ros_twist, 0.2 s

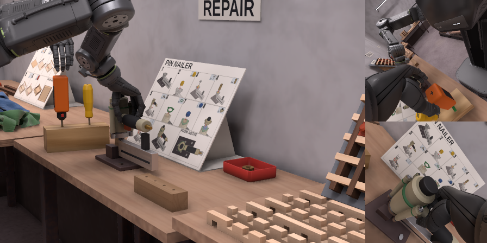R 494 -100 131, -1 -9 -100, 100 3 -1, 24, tips 13 20 104, 15 56 105, 3 56 105, -11 56 102, -23 52 92. L 410 177 254, 0 0 -100, 24 97 0, 63, tips 12 -2 105, 18 -77 106, 4 -77 105, -11 -77 102, -23 -76 91. Base. Camera -239 -1509 422, 53 82 -19, 84 -54 0

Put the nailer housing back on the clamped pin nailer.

right_twist: {linear: {x: 0.004, y: 0.003, z: 0.021}, angular: {x: 0.00, y: 0.00, z: 0.00}}
right_gripper: {position: 0.009}
right_thumb: {thumb_x: 0.000, thumb_y: 0.000, thumb_z: 0.000}
right_index: {index_x: 0.000, index_y: 0.000, index_z: 0.000}
right_middle: {middle_x: 0.000, middle_y: 0.000, middle_z: 0.000}
right_ring: {ring_x: 0.000, ring_y: 0.000, ring_z: 0.000}
right_little: {little_x: 0.000, little_y: 0.000, little_z: 0.000}
left_twist: {linear: {x: 0.000, y: 0.000, z: 0.000}, angular: {x: 0.00, y: 0.00, z: 0.00}}
left_gripper: {position: 0.063}
left_thumb: {thumb_x: 0.000, thumb_y: 0.000, thumb_z: 0.000}
left_index: {index_x: 0.000, index_y: 0.000, index_z: 0.000}
left_middle: {middle_x: 0.000, middle_y: 0.000, middle_z: 0.000}
left_ring: {ring_x: 0.000, ring_y: 0.000, ring_z: 0.000}
left_little: {little_x: 0.000, little_y: 0.000, little_z: 0.000}
cmd_vel: {linear: {x: 0.000, y: 0.000}, angular: {z: 0.00}}
